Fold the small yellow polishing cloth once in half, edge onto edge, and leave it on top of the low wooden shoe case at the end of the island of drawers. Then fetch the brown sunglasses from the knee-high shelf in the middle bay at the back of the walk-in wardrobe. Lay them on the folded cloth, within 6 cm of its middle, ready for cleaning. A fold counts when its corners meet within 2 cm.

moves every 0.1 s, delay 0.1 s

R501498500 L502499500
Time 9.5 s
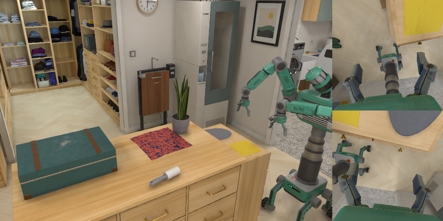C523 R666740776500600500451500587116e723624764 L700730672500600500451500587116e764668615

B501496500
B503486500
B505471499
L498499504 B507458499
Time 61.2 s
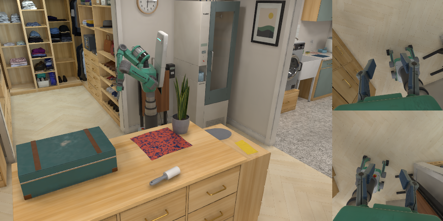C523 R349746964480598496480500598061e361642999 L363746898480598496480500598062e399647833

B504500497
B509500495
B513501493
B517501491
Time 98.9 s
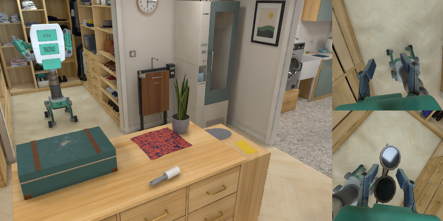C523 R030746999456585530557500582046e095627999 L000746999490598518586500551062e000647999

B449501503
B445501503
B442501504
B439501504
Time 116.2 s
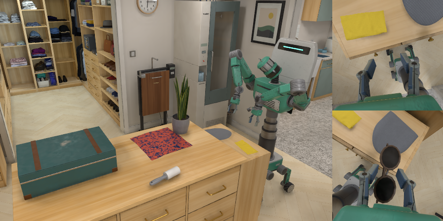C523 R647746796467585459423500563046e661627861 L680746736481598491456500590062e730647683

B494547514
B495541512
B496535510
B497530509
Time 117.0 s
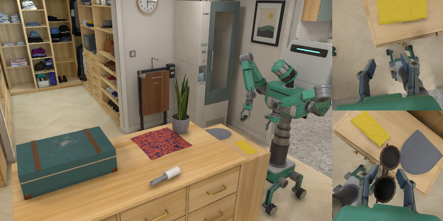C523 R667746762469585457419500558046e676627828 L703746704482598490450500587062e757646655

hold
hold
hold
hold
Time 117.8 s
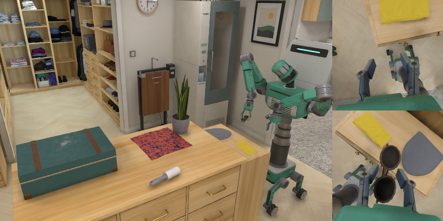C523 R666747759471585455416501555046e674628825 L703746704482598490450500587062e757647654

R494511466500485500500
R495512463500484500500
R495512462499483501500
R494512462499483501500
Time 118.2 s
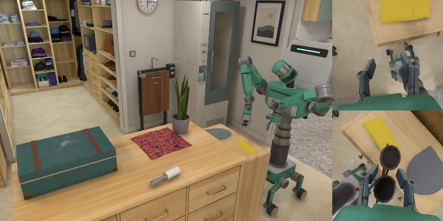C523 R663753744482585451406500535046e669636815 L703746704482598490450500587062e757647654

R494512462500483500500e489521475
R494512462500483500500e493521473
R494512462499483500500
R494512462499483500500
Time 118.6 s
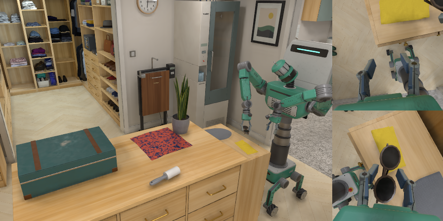C523 R660759726495585448400500509046e667644802 L703746704482598490450500587062e757647654

R494512462499483500500
R495512464500484500500
R495511468500485501500
R496507476499489501500
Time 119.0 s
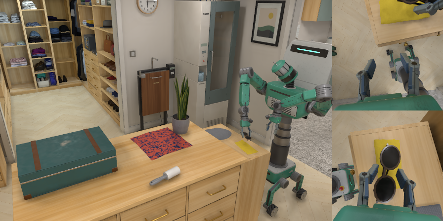C523 R658765710509585448401501484046e670654788 L703746704482598490450500587062e757647654

R497504484499493500500
R499501493499496500500
R500499499
hold
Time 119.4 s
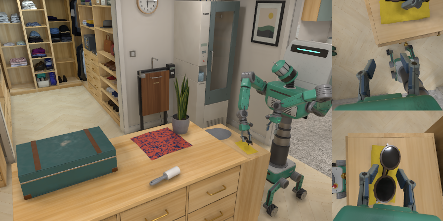C523 R657767703514585449404500474046e670658784 L703746704482598490450500587062e757646655

hold
hold
hold
R499498503
hold
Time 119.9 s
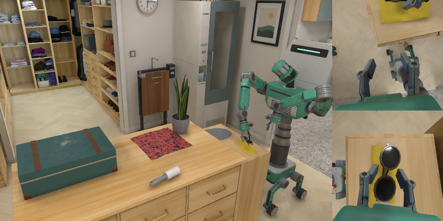C523 R656767703514585449403500474046e670658785 L703746704482598490450500587062e757647655

R500498502
hold
hold
R500507501
R500516501
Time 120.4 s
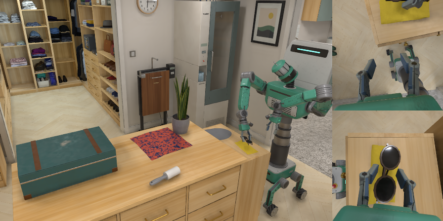C523 R656767703514585449403500474046e669657785 L703746704482598490450500587062e757647655

R500519501
R500516501
R501512502
R501509502
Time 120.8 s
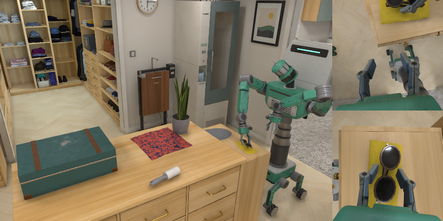C523 R656776703514585449403500474046e666665783 L703746704482598490450500587062e757647654

R501508501
R500506501500500500517
R500503502
hold
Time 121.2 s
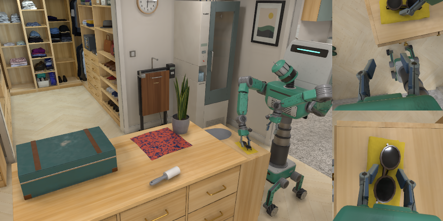C523 R656780704514585449403500474046e665667783 L703746704482598490450500587062e757647654

hold
hold
hold
hold
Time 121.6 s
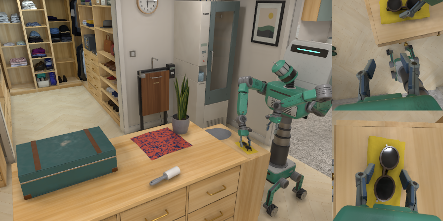C523 R656780704514585449403500474063e665667783 L703746704482598490450500587062e757647654

hold
R499489505
R498480510
R498474513
R498471513
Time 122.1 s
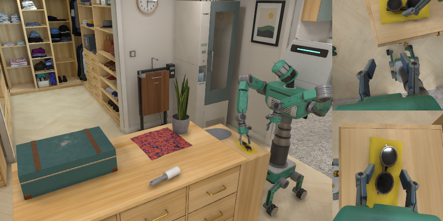C523 R656773707514585449403500474063e666661786 L703746704482598490450500587062e757647654

R497465513
R497460514
R498458514
R498459512e515473512
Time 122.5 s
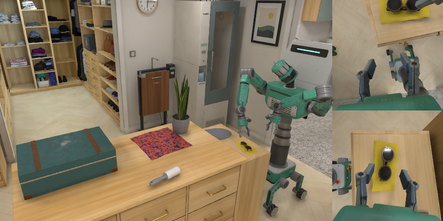C523 R654759712514585448403500474063e670651790 L703746704482598490450500587062e757647654

R498468510e511481509
R499479507e508489505
R499489504e504496502
Re501501499
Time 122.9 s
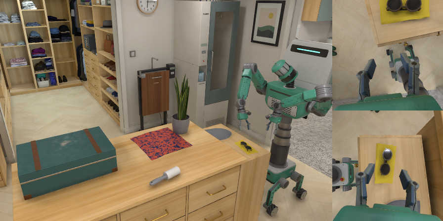C523 R653747715514585449403500474063e676641795 L703746704482598490450500587062e757646654

hold
hold
L496500499500504500460
R501499501 L492502496500509499460
L488504493499513498460
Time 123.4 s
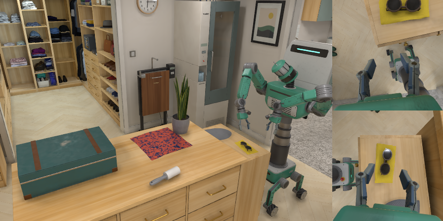C523 R653747715514585449403500474063e676640796 L702746703482598490453500588062e757647654

L486505491499516498500
L485505490499518498460
L484505490500518498479e495517490
L484505491500518498500e494518490
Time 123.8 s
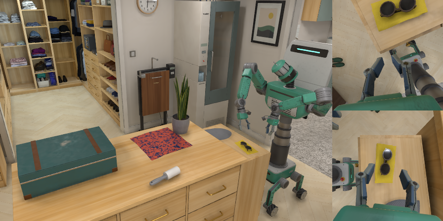C523 R653747715514585449403500474063e676640795 L695749699484598494478502597022e755654650

L484505490499519498500e494517492
L484505490499519498500e493516495
L484505491499518498500e492516496
L484505491499518498500e492516496
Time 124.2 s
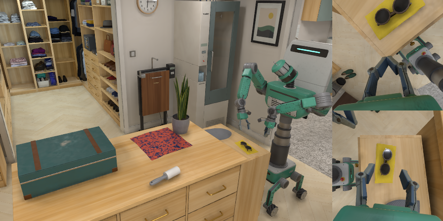C523 R653747715514585449403500474063e676640795 L689752694486599498503503600000e754659648

L484505490499518498500e491516497
L484505490499518498500e492515497
L484505490499519498500
L484505490499519498500
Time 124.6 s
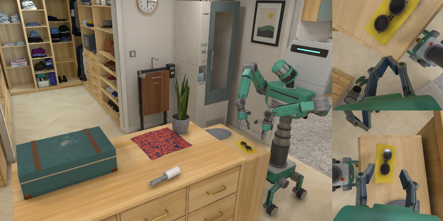C523 R653747715514585449403500474063e676640796 L681755689489599500530503595000e751665646

L484504491500518498500
L484505491499518498500
L485506490499518498500
L484507490499519498500e488520501
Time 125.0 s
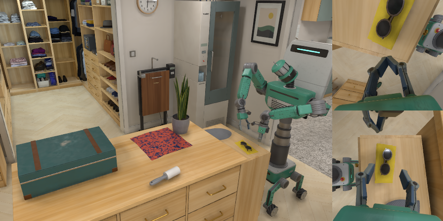C523 R653747715514585449403500474063e676640796 L674758685493600502555502583000e746670646

L484509491499519498500
L485515492499518498500
L486521493498518498500
L487528495498518499500
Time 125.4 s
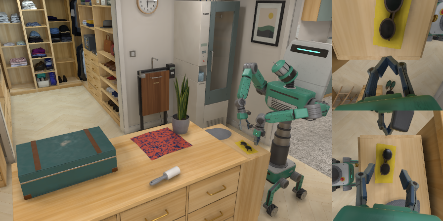C523 R653747715514585449403500474063e676640796 L666765680498600502579500562000e739680649

L488531497498516499500
L491526498498513500500e487523507
L494517499499509500500
L497508500
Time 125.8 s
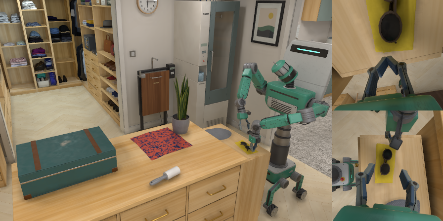C523 R653747715514585449403500474063e676640796 L661776678500600500590499544000e735687651

L500501501499501501500
hold
hold
L500498501500500500500
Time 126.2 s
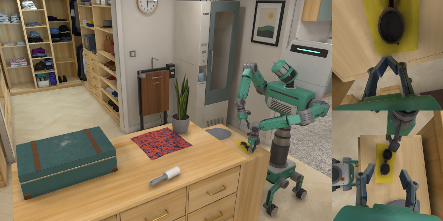C523 R653747715514585449403500474063e676640796 L661779678500600500591500540000e734689652

hold
L501501501
L502504501
L501506501
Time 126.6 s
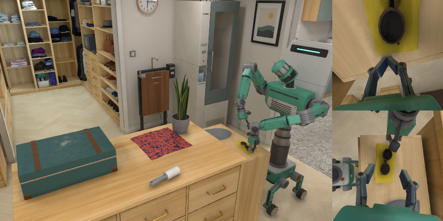C523 R653747715514585449403500474063e676640796 L661779678500600500592500540000e734689652

L501505501
L501504500
L501502501
L500501501
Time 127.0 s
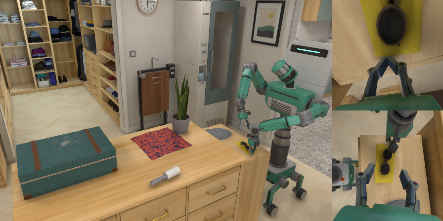C523 R653747715514585449403500474063e676640796 L661782677500600500591500540000e733691652

hold
L501500501
hold
L499500500
L498500500
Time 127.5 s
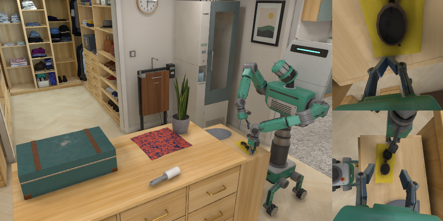C523 R653747715514585449403500474063e676640796 L661782677500600500591500540000e733691652

L498500500
L498500499
L498500499
hold
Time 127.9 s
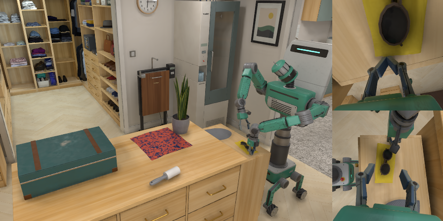C523 R653747715514585449403500474063e676640796 L659782677500600500591500540000e732691653

hold
hold
L500495501500503500510
L498491500500507500500
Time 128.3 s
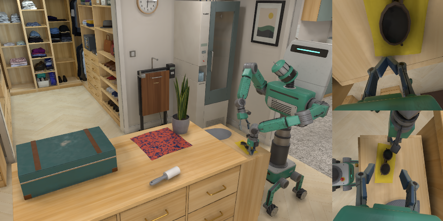C523 R653747715514585449403500474063e676640796 L659782677500600500592500540000e732692653

L496492500500511500500
L496495500500514500514e497507502
L496497500500515500500e497508502
L495497499500514500504e497506503
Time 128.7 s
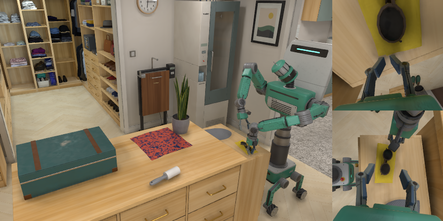C523 R653747715514585449403500474063e676640796 L657780676500600500598500520014e732692653

L496496500499513500500e496504504
L497497501499511500500e497505503
L498498501500507500500
hold
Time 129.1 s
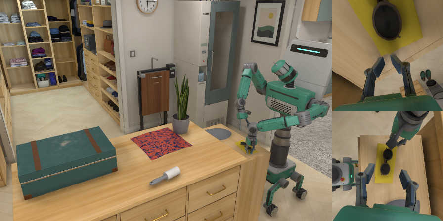C523 R653747715514585449403500474063e676640796 L655779676500600500600500504018e731693654

hold
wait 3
L500498502
hold
hold
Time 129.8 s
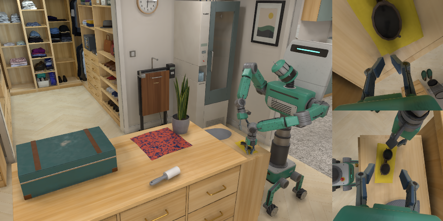C523 R653747715514585449403500474063e676640796 L655779676500600500600500504018e731693654

hold
L500501502
L500504502
L501505502
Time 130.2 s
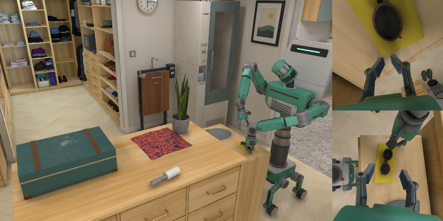C523 R653747715514585449403500474063e676640796 L655780677500600500600500504018e731694654

L501504501
L501502501
L501501501
hold
L501501501500500500496
